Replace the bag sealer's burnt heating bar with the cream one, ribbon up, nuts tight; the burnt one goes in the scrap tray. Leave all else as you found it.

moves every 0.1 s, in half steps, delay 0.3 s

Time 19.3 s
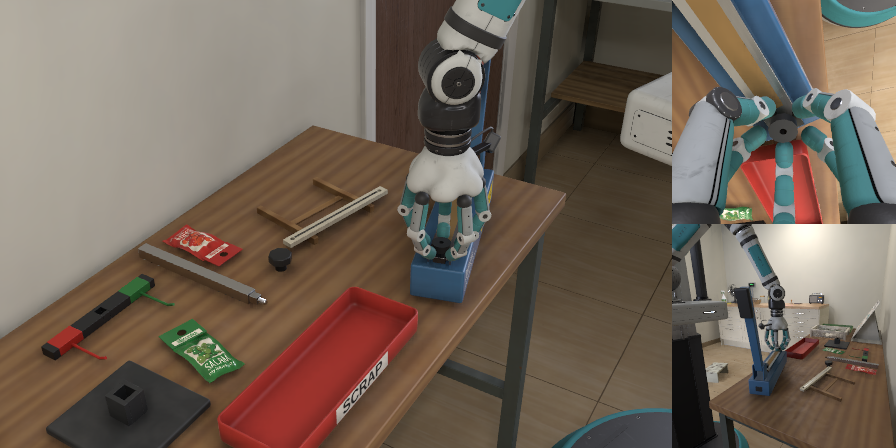C533 R534662484500600500474500403035t500474647i524492647m515521647r485521646l476492646e589513491

R500498500500604500500
R503498501500604500500
R503498501500604500500
R503498501500604500500
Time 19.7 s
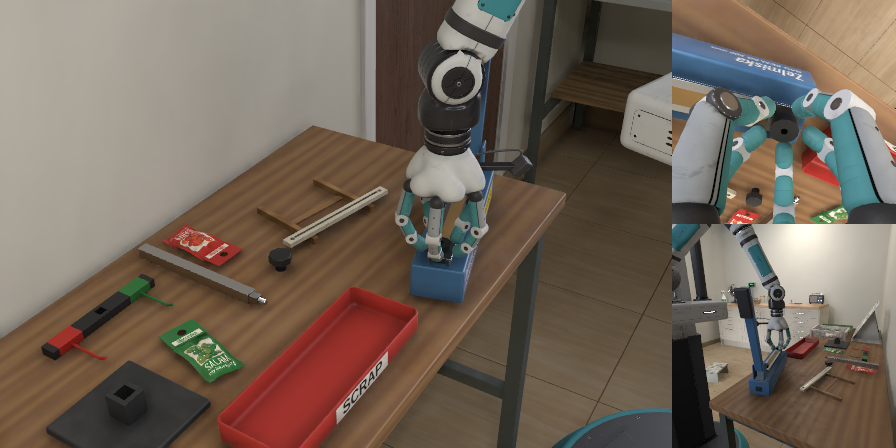C533 R534662484500600500419500442036t500474647i524492647m515521647r485521646l476492646e589513491

R502498499500604500500
R502500499500604500500
R503500501500604500500
R503498501501604502500
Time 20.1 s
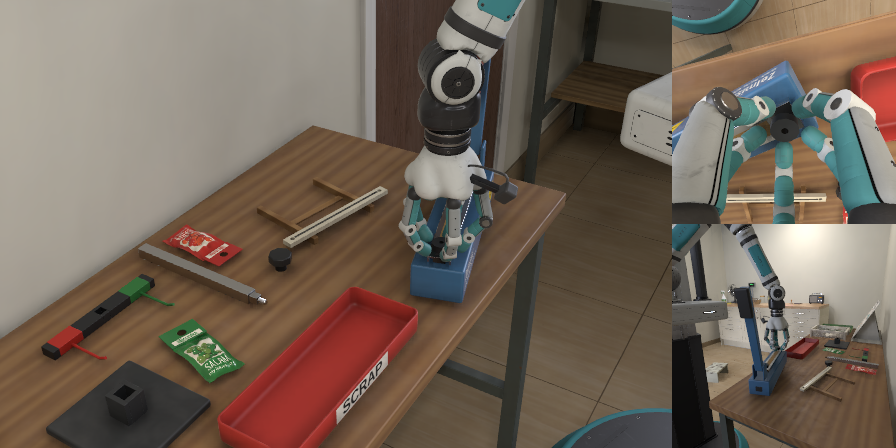C533 R534662484500600500404500526036t500474647i524492647m515521647r485521646l476492646e589513492

R503496501501604502500
R503498501500602500500m501500500
R503498501500602500500
R502498499500604500500
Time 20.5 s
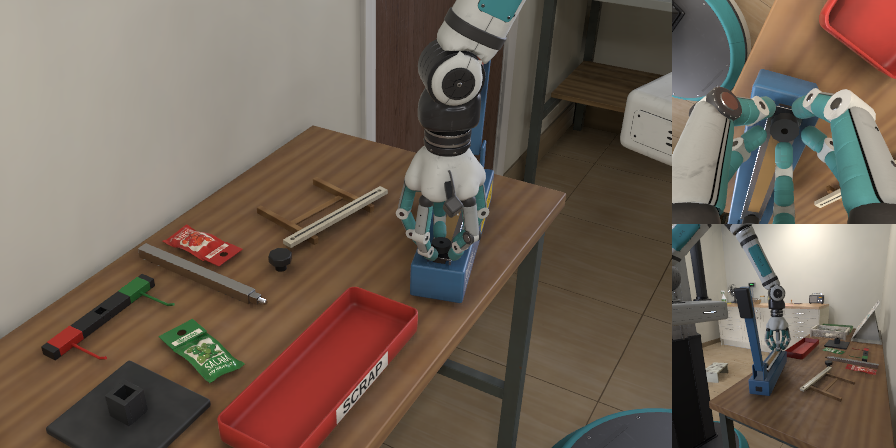C533 R534662484500600500451500587036t500474647i524492647m515521647r485521646l476492646e589514491

R502498499498604501500
R503498501501604502500t500501500i499500500m499499500l501500500
R503498501500604500500t500505500i496501500m497496500r502497500l504501500
R502498499500604500500t500505500i495501500
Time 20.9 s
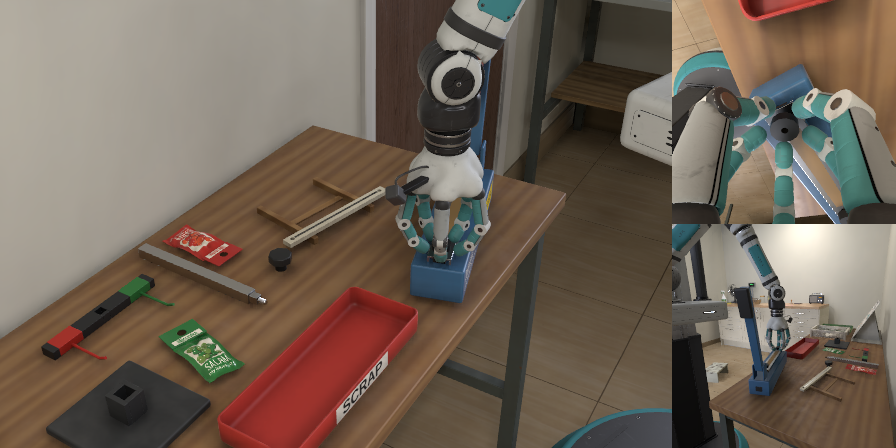C533 R534662484500600500516500599036t500474647i524492647m515521647r485521646l476492646e589514491

R501498502500578500500t500505500i495502500m497496500r503496500l505502500
R503498501500534500500t500504500i496501500m497497500r503496500l504501500
Rt500501500r503496500l503501500
Rt500503498i496501498m497496498r502497498l504501498
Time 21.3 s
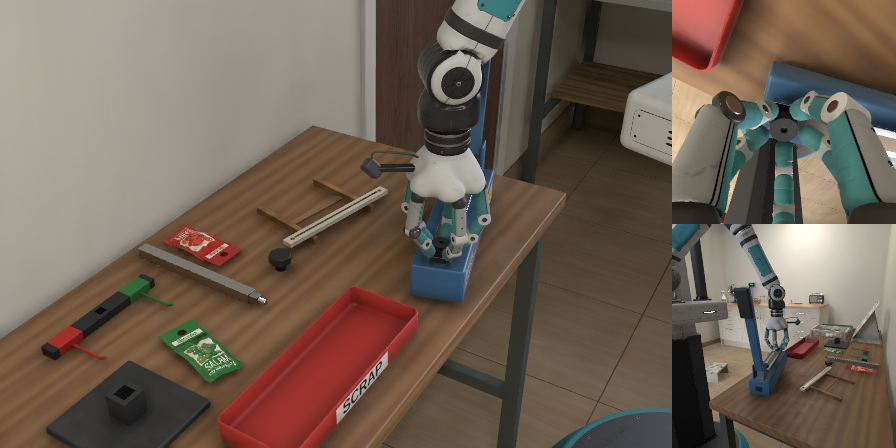C533 R534662484500600500586500552029t500478647i521493647m513518647r486519646l479493647e589513491

Rt500507496i492503495m495493495r504495496l508503495
R503500501501472502500t500508496i491503495m494492495r504495496l508503495
R502498499501430502500t500508496i491503495m495492495r504494496l508503495
R503496501500404500500m495491495l509503495
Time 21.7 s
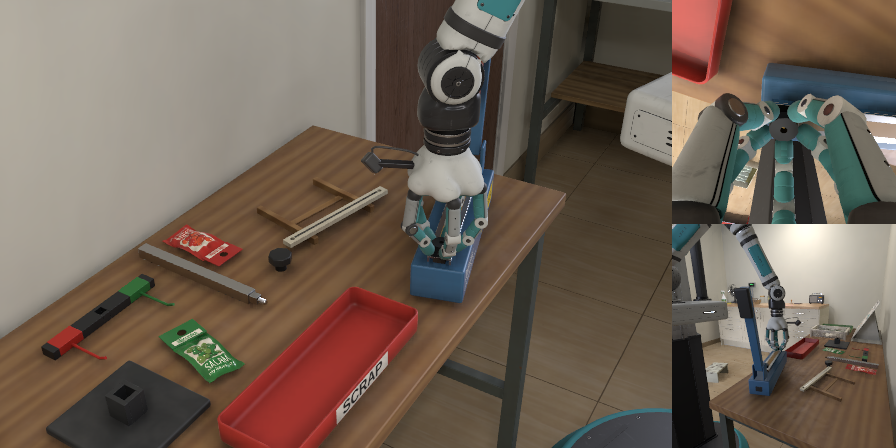C533 R534662484500600500589500545023t500480647i518494647m511516647r489516646l482494647e589513492

R503498501500398500500t500508496i490502495m495490494l509504495
R503498501500396500500
R503496501500396500500
R503496501500396500500
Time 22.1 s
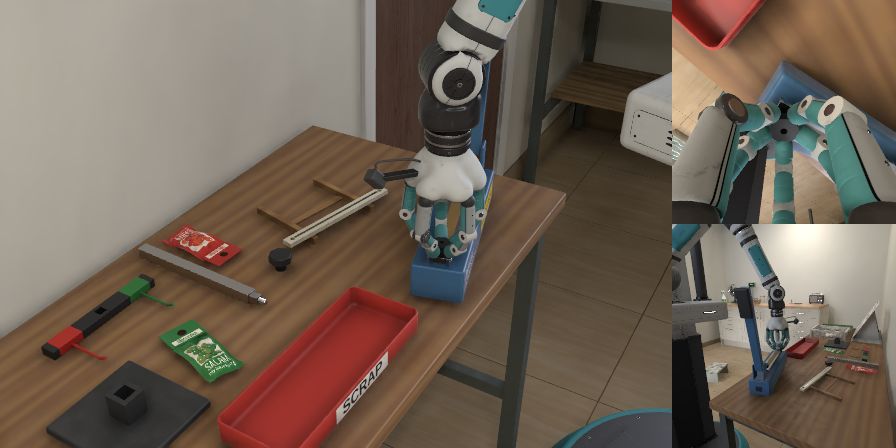C533 R534662484500600500554500584022t500481646i518495646m510516646r489515645l483494645e589513491

R502498499500396500500
R502498499500396500500
R503496501500396500500
R503496501500396500500
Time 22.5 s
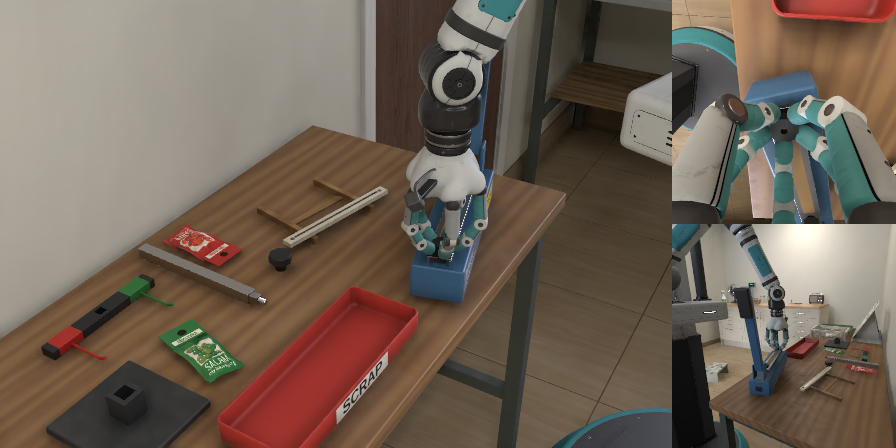C533 R534662484500600500479500598022t500481646i518495646m510516646r489515645l483494645e589513491

R503498501500396500500
R503498501500396500500
R503496501500396500500m496489494
R503496501500396500500
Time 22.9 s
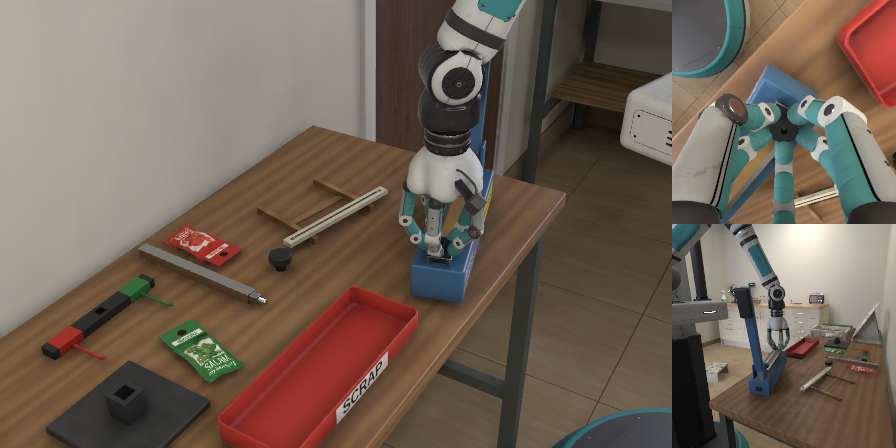C533 R534662484500600500416500554022t500481646i518495646m510516646r489515645l483494645e589513491

R503498501500396500500
R503498501501396502500
R503496501501396502500
R503498501502396499500
